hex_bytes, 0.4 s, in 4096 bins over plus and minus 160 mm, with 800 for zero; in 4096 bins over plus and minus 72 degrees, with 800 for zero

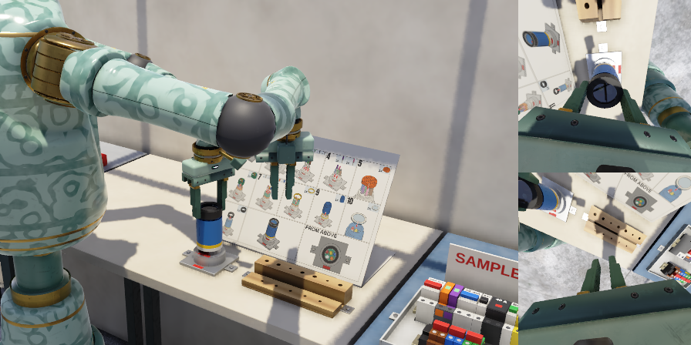R 54 512 1185, -1 100 0, 99 1 12, 17. L -101 612 1320, 0 100 0, -77 0 -64, 57. Base. Camera 748, 1 37 93, 100 -2 0

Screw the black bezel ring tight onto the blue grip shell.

800800800800800800D8F8018078268007FF7BA914800800800
